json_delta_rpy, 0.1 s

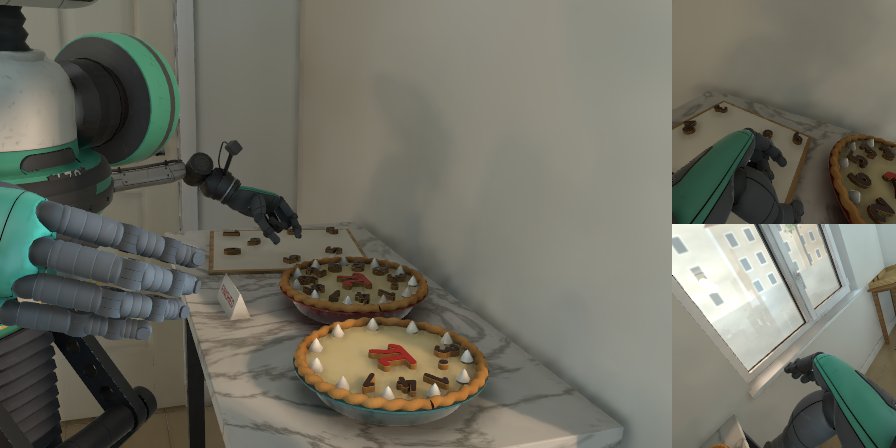R 420 -284 327, 35 85 -39, 93 -35 7, 96, tips 15 -12 123, 21 106 124, 4 106 125, -13 107 122, -28 104 102. L 142 572 76, 68 -25 -69, -34 -94 1, 29, tips 15 -16 124, 15 -77 126, 6 -44 74, -10 -40 66, -21 -39 60. Base. Camera 704 -654 473, -34 90 -27, 93 36 3

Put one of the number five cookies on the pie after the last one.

{"left": {"position": {"x": -5.6, "y": 7.9, "z": -7.2}, "rotation": {"roll": 0.0, "pitch": 0.4, "yaw": 1.0}}}
